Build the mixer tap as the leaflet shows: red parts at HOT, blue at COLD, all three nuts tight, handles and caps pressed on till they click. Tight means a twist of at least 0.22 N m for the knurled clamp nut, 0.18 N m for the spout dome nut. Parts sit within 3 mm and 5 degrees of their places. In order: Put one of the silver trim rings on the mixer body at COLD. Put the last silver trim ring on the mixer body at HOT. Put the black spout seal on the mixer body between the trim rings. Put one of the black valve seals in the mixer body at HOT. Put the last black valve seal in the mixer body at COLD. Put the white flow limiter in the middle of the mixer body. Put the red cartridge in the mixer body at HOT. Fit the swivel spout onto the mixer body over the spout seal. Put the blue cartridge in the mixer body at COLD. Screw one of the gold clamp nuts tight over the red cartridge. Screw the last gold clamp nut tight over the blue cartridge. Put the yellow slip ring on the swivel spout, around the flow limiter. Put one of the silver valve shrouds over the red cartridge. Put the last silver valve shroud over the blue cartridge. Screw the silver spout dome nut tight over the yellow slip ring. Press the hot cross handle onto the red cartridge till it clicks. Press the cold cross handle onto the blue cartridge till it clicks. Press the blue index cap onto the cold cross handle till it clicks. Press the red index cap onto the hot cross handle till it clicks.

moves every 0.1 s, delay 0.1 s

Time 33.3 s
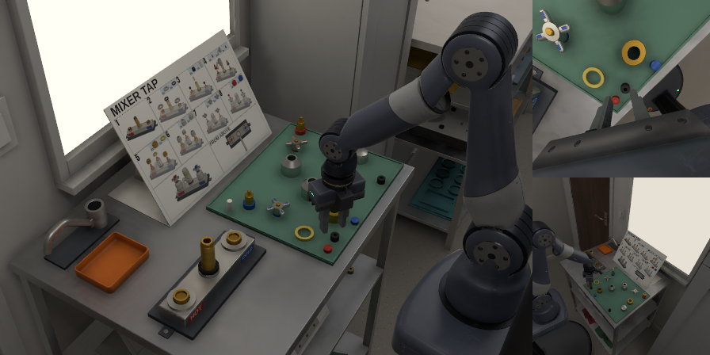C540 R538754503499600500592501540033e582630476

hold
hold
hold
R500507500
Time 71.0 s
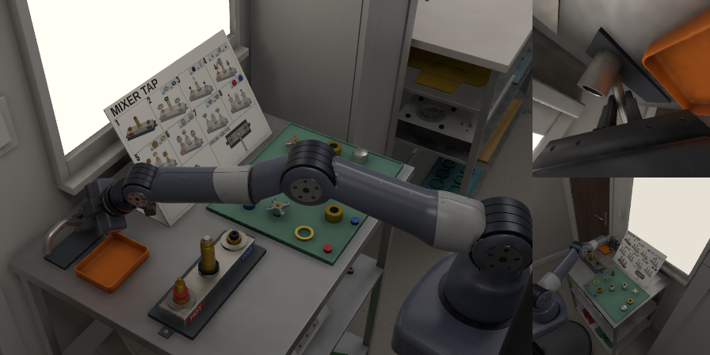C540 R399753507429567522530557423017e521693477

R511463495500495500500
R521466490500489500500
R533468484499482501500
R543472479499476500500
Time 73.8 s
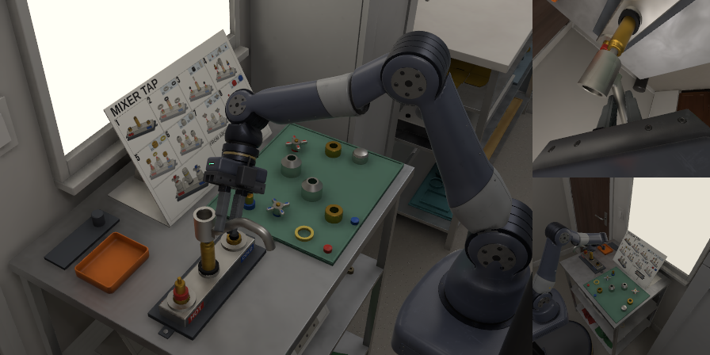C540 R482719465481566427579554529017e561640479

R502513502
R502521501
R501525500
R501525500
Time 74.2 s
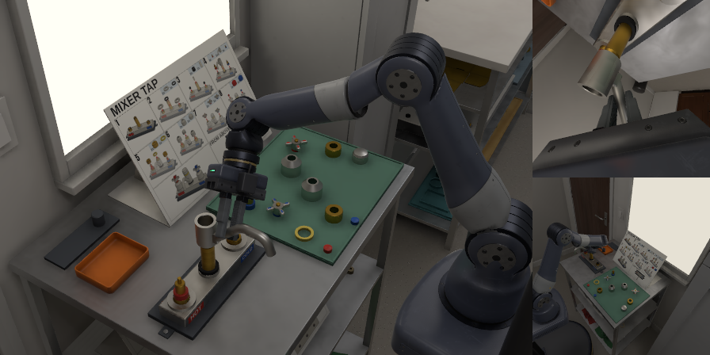C540 R482726466481566427579554529017e557643481

R501526500
R502525500
R502520501
R501514501
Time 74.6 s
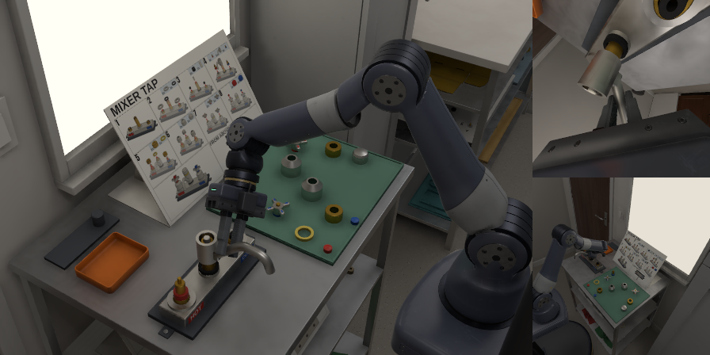C540 R482736466481566427579554529017e554646482

R501508500
R501505500
hold
hold
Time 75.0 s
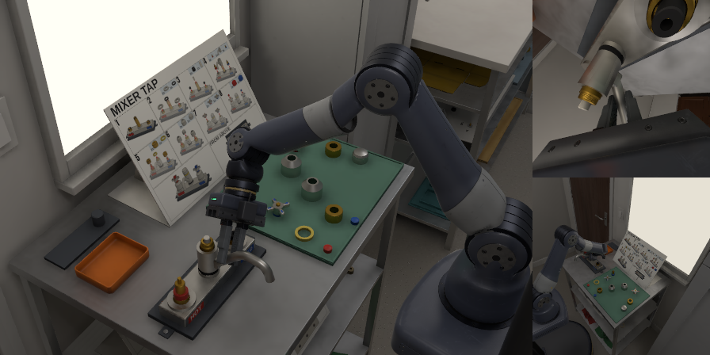C540 R482741466481566427579555529017e551648483

R501501500500500499512
hold
hold
hold
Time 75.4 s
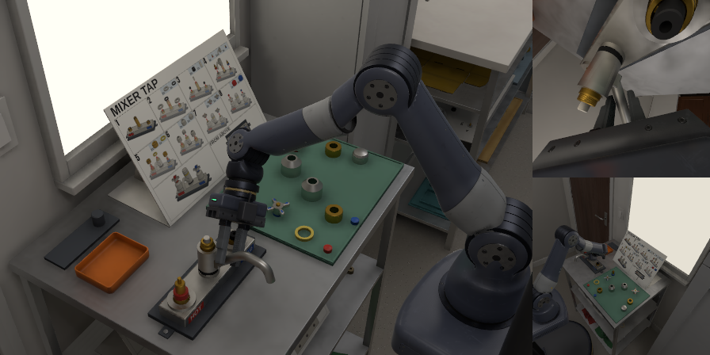C540 R482742466481566427579554529028e551648483

R502497502
R504489510
R506481519500500501500
R507480526502499501500
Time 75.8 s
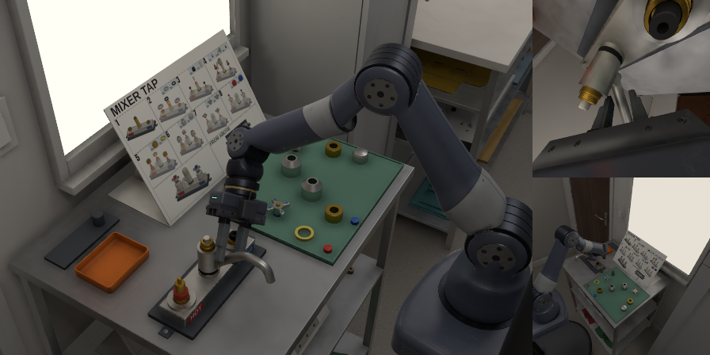C540 R482739469481566427579554529029e553647484

R508484532506497501504
R509493544515494502500
R509501556523491503500
R509507562528489502500
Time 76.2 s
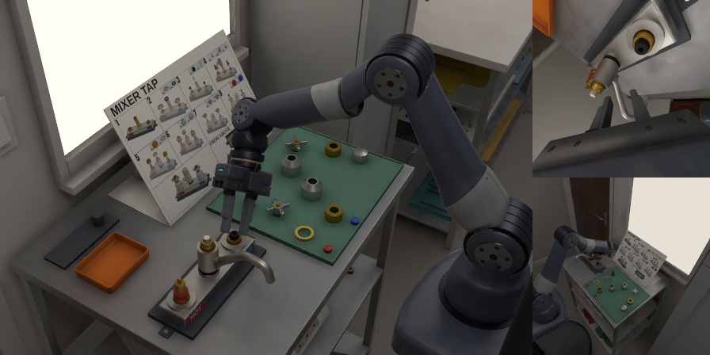C540 R485734482483573434576552538033e557645487

R509510564530487501500
R509513565530486499500
R509515562529486498500
R507515553525487497500
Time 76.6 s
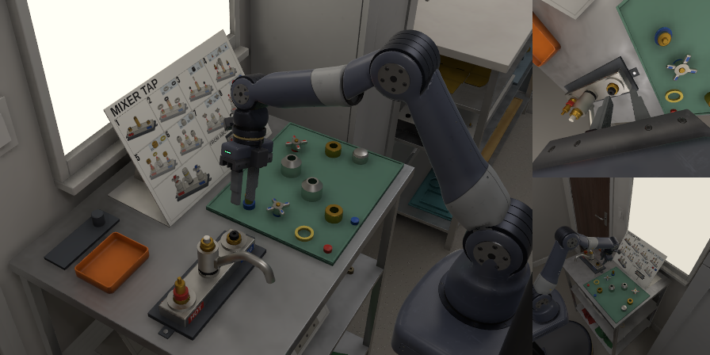C540 R489738510492594468566529569033e558645489

R506515542521489497500
R504515528514492498500
R503513516509495499500
R502508506
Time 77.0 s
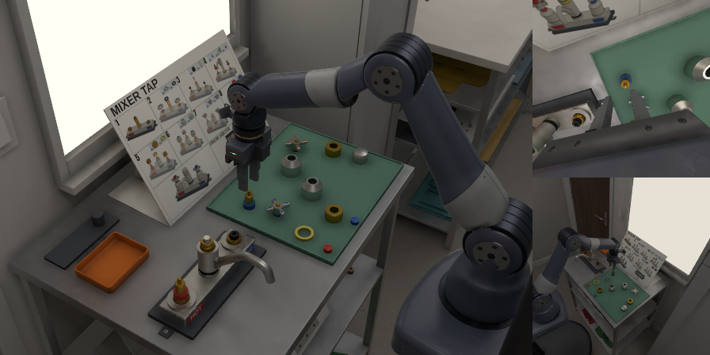C540 R492744529498600497554504584033e556647491

R501502501
hold
hold
R501512499
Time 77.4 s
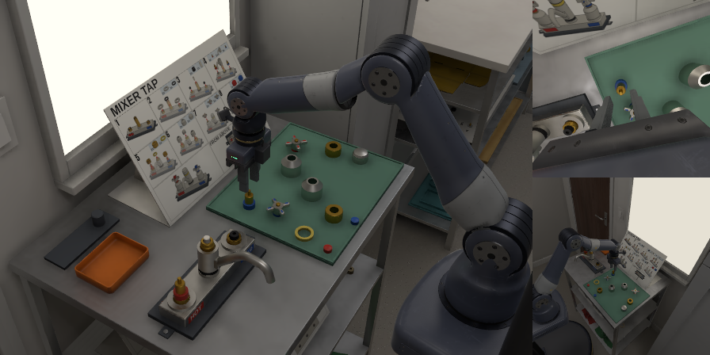C540 R492747531499600500553500585033e556648491

R501523500
R501525500
R501518500
R501513500
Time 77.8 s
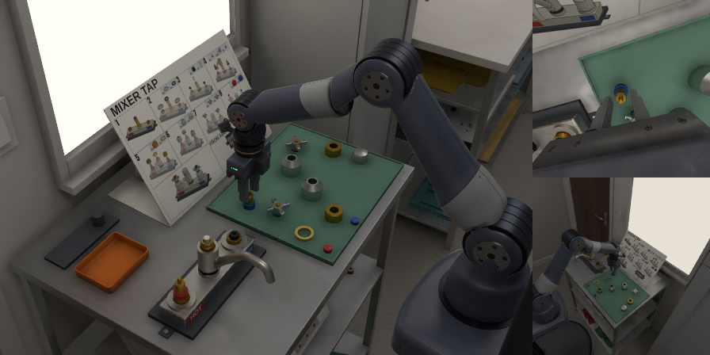C540 R492756531499600500553500585033e552652493

R501508500
R501504500
hold
hold
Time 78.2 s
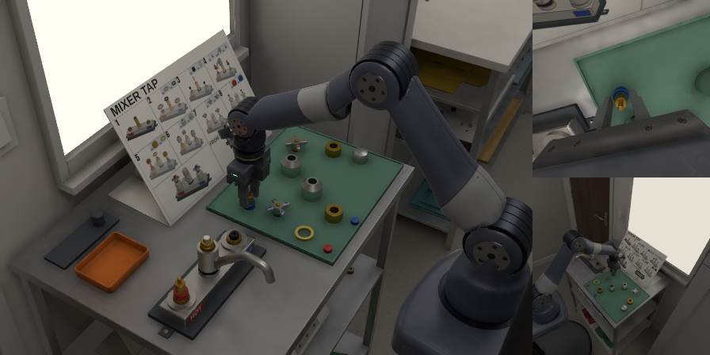C540 R492759531499600500553500585033e551653494

R501499499500500500467
hold
R501499500
hold
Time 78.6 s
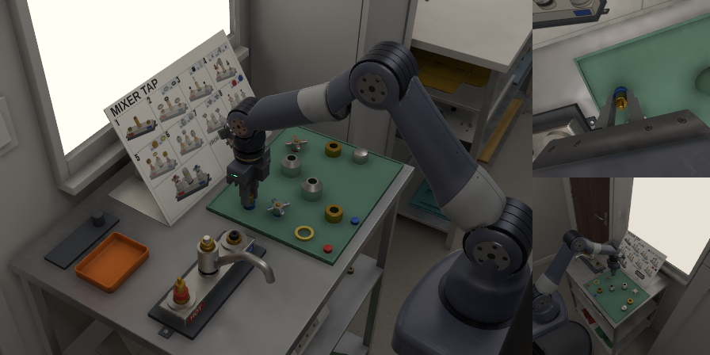C540 R492759531499600500553500585020e551653493

hold
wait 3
R500488493
R498477484
R496470469
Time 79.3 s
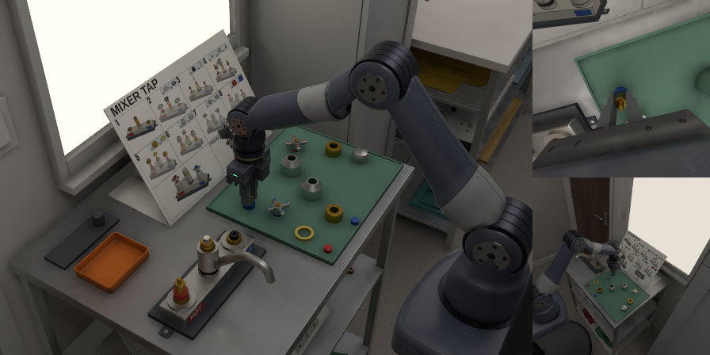C540 R491757530499600500553500585019e552652493

R493469457
R491472450500500499500
R491478450
R493484454
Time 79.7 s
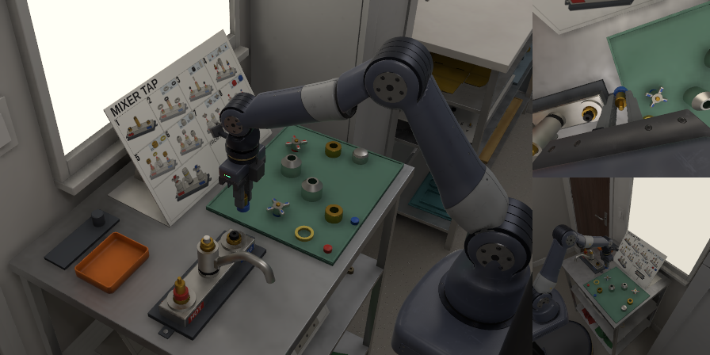C540 R488745513499600501553500585019e555645482

R494491462
R496499473
R498505483
R500505493
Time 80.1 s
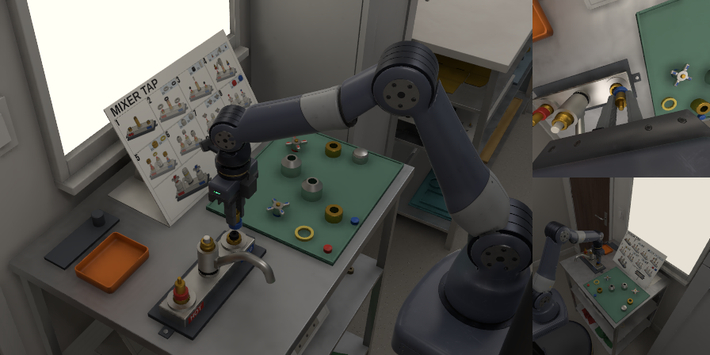C540 R485741496500600501553500585019e556642474

hold
hold
R500501500
R500503500
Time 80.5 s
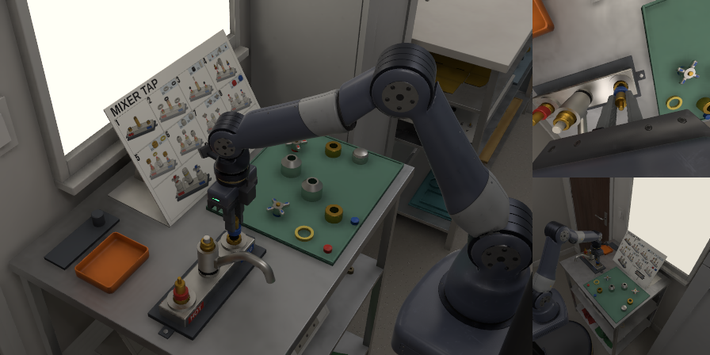C540 R484742494500600500553500585019e555642474

R501506500
R501508501
R501508501
R501507500
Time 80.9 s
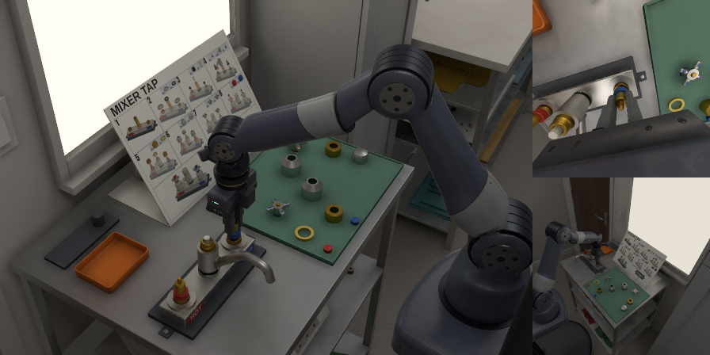C540 R484745494500600500553500585019e554644474

hold
R501502500
hold
hold
R502502500500500500512
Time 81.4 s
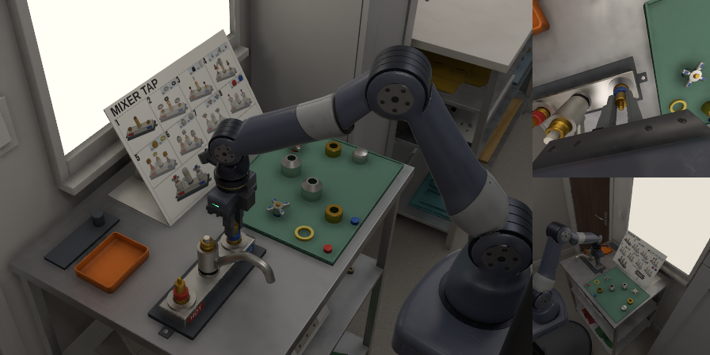C540 R484746494499600500553500585019e554644474

hold
R501500500
hold
R501492500
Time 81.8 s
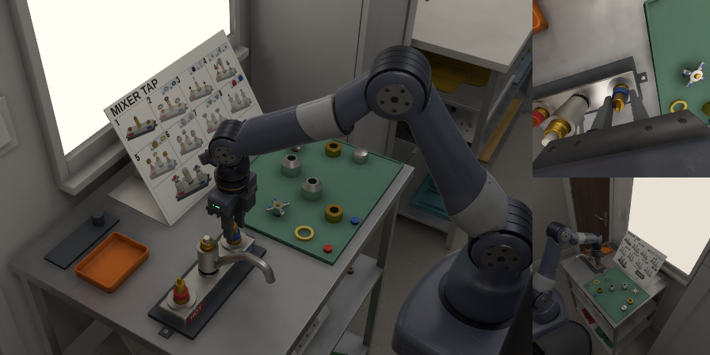C540 R484747494499600500553500585031e553644474

R501478500
R504469502500498500500
R510469505500494500500
R523477511500487500523
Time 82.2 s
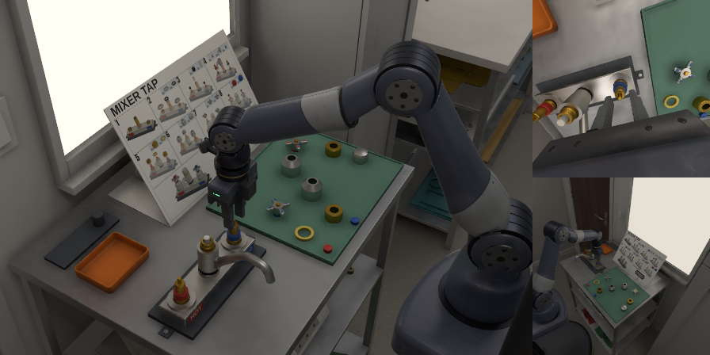C540 R485738494500600500551500586031e557641473

R539489519500478500500
R550500524500471500500
R552508525500468500500
R553513526500467500500
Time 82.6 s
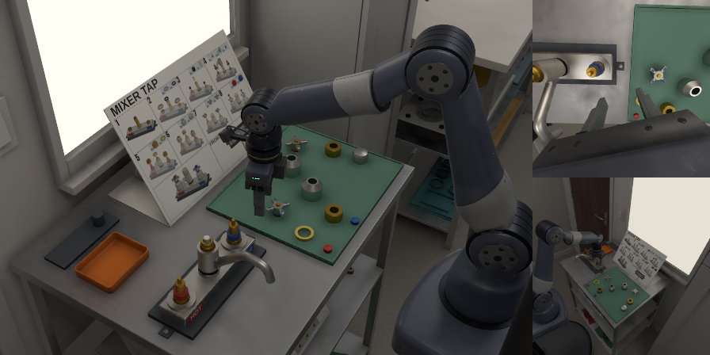C540 R502735502499600500518500598054e569635474

R552516526500468500500
R551519525500469499500
R549521524501470499500
R544522522501472500500
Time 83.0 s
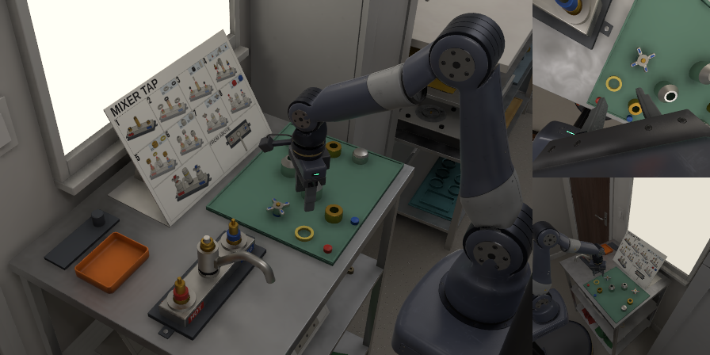C540 R525742513499600500470500595054e579631477

R536521517500477500500
R527519513500484499500
R517516508501490499500
R509511504501494500500
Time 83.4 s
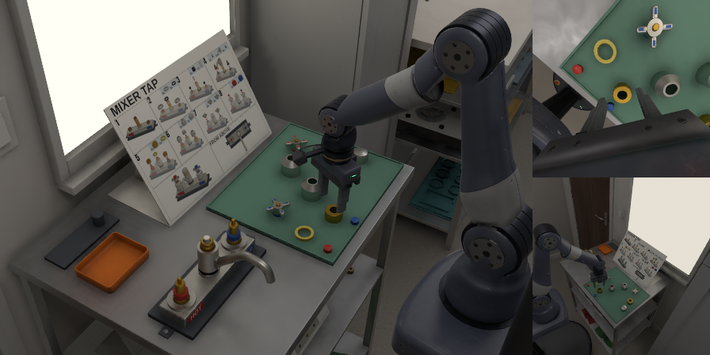C540 R539751520499600500443499582054e582631482

hold
hold
hold
R501500500
hold
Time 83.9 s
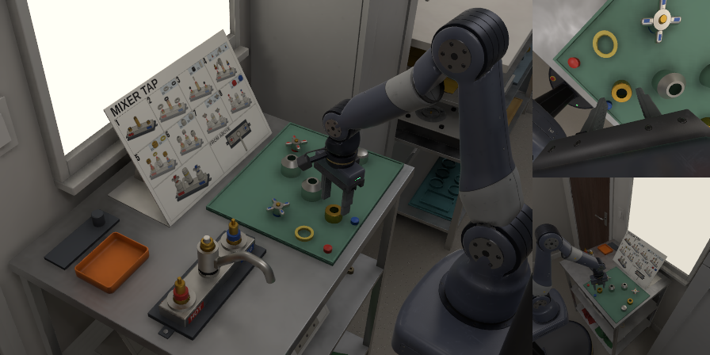C540 R540753521499600501440499580054e581632483

R501503500
R500507500
R500512501
R500515501
R500513500
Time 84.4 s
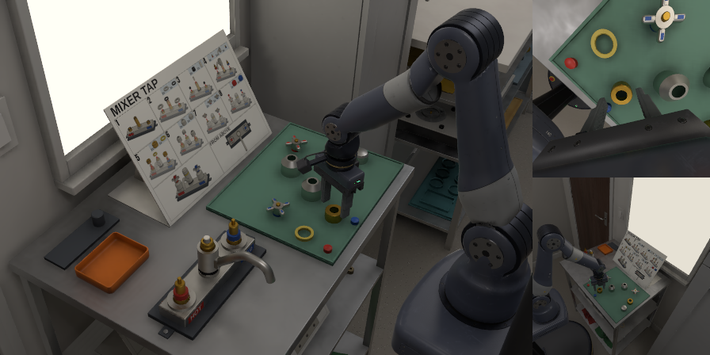C540 R540757521499600501440499580054e580633485

R501509500
R501504500
hold
hold
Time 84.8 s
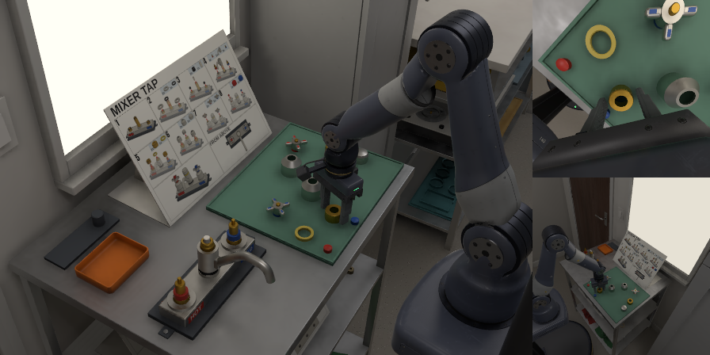C540 R540761521499600501440499580054e577634487

R500500500500500500469
hold
hold
R501499500
hold
